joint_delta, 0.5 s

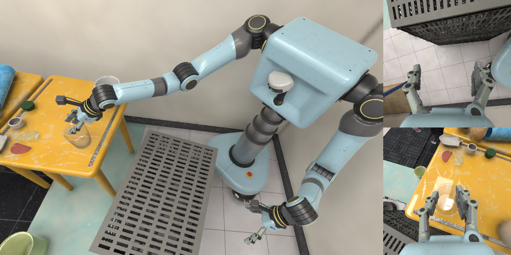R joints 68 12 38 -14 -57 -160, 815 -458 129, 60 -39 -69, -46 -88 10, 40. L joints 14 14 113 26 -96 125, 490 248 -6, 33 -23 -92, -87 -45 -20, 104. Torso joints 272. Camera 791 120 756, -46 -37 -81, -74 66 12

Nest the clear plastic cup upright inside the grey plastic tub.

R543497360478590527522 L500500499500500500500
